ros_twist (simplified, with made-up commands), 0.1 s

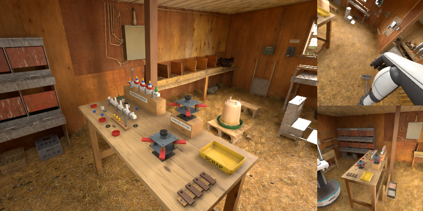R 423 -478 1156, 0 0 -100, 100 0 0, 136, tips 21 -16 175, 30 149 177, 6 149 178, -18 150 173, -40 147 146. Base. Camera 448 -152 1522, 29 86 -41, 95 -32 0

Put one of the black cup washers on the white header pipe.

twist: {linear: {x: 0.002, y: -0.009, z: -0.004}, angular: {x: 0.00, y: 0.00, z: 0.00}}
gripper: {position: 0.136}
thumb: {thumb_x: 0.000, thumb_y: 0.000, thumb_z: 0.000}
index: {index_x: 0.000, index_y: 0.000, index_z: 0.000}
middle: {middle_x: 0.000, middle_y: 0.000, middle_z: 0.000}
ring: {ring_x: 0.000, ring_y: 0.000, ring_z: 0.000}
little: {little_x: 0.000, little_y: 0.000, little_z: 0.000}
cmd_vel: {linear: {x: 0.025, y: 0.210}, angular: {z: 0.08}}
